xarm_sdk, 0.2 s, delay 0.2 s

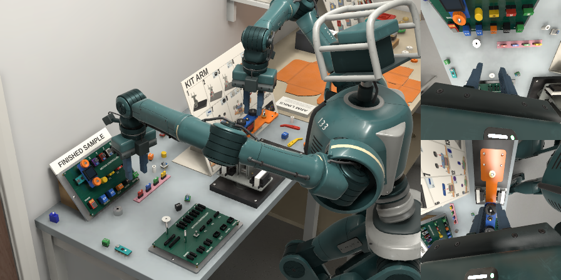R 316 -12 1048, 0 0 -100, -100 5 0, 23. L 588 187 931, 1 -1 -100, -57 -82 0, 37. Base. Camera 60 1492 1935, 20 -81 -54, -97 -24 0
right.set_servo_cartesian([316.0, -11.9, 1047.6, 180.0, 0.0, -93.1])
right.set_gripper_position(181)
left.set_servo_cartesian([587.8, 187.3, 931.1, 179.8, -0.5, -34.6])
left.set_gripper_position(283)
base.move(0.0, 0.0, 0.0)

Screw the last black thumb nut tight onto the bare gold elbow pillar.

right.set_servo_cartesian([315.6, -11.0, 1047.7, 180.0, 0.0, -143.0])
right.set_gripper_position(112)
left.set_servo_cartesian([587.7, 187.6, 931.0, 179.8, -0.6, -34.6])
base.move(0.2, -0.1, 0.0)
